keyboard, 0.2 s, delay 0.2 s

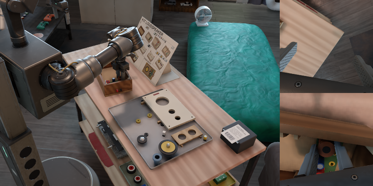R -109 1039 1395, 0 100 0, 69 0 -72, 31. L -474 790 1660, 0 100 0, -74 0 68, 110. Base. Camera 1892, 0 64 77, 100 -1 0

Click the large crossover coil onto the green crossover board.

R> d1 f1 x31
